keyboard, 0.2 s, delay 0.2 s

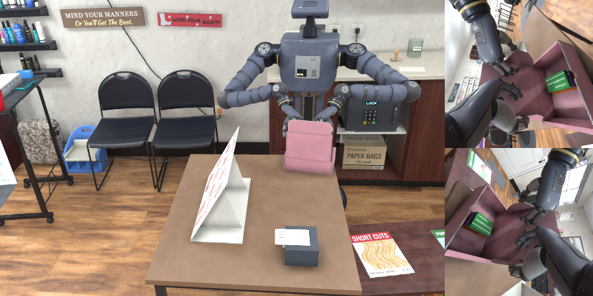R 251 865 1595, -30 82 -48, 80 -5 -59, 44, tips 15 18 124, 24 77 125, 6 78 125, -9 40 66, -21 39 60. L 389 865 1561, 4 83 -56, 99 5 14, 44, tips 16 -18 124, 24 -77 126, 6 -78 125, -10 -40 66, -21 -39 59. Base. Camera 1828, -3 49 87, 100 6 0

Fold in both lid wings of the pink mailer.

R> a6 r7 w2 i2 q5 l1 x1 thumb 0 -1 0 L> d6 r7 s1 i2 e4 x1
